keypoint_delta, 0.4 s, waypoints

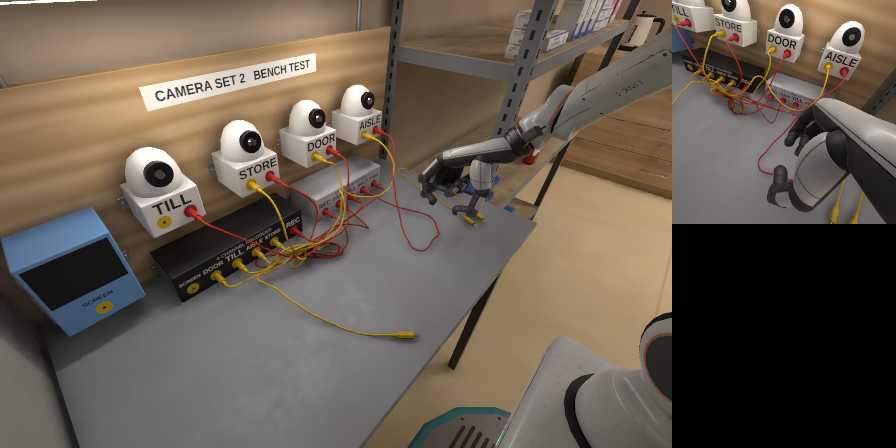R 249 437 598, -27 92 -27, -72 0 69, 23, tips 24 36 154, 24 97 157, 9 62 105, -14 57 94, -30 56 84. Base. Camera 1344, 0 63 78, 100 0 0

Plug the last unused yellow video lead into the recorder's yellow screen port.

R594552601532500495524501467t500500501i500499500m500500500r500500500l500500500 B500500500
